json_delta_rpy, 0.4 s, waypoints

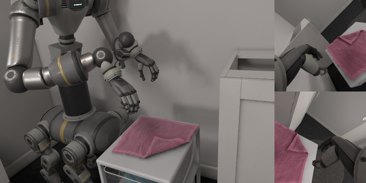R 571 -215 806, -1 0 -100, 97 -23 0, 39, tips 13 13 105, 18 65 106, 3 65 105, -10 65 102, -23 68 92. L 505 37 822, 2 0 -100, -100 -2 -2, 34, tips 13 -18 104, 18 -63 105, 3 -65 105, -10 -63 102, -23 -65 92. Camera 1005 -783 1152, -53 76 -37, 84 53 -12

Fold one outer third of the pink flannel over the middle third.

{"right": {"position": {"x": 40.2, "y": 63.6, "z": -49.8}, "rotation": {"roll": 0.3, "pitch": -0.2, "yaw": -14.0}, "grip": 0.39, "thumb": {"thumb_x": 0.2, "thumb_y": 6.3, "thumb_z": -0.2}, "index": {"index_x": 0.0, "index_y": -4.8, "index_z": -0.2}, "middle": {"middle_x": 0.0, "middle_y": -2.6, "middle_z": -0.2}, "ring": {"ring_x": 0.0, "ring_y": -1.0, "ring_z": 0.0}, "little": {"little_x": -0.2, "little_y": -3.0, "little_z": 0.1}}, "left": {"position": {"x": -18.6, "y": -20.9, "z": -53.0}, "rotation": {"roll": 0.0, "pitch": -1.0, "yaw": 0.9}, "grip": 0.06, "thumb": {"thumb_x": 2.0, "thumb_y": -24.2, "thumb_z": -7.1}, "index": {"index_x": 0.0, "index_y": 15.3, "index_z": -3.0}, "middle": {"middle_x": 0.0, "middle_y": 7.6, "middle_z": -2.0}, "ring": {"ring_x": 0.0, "ring_y": 3.0, "ring_z": 0.0}, "little": {"little_x": -0.2, "little_y": 2.6, "little_z": 0.2}}}
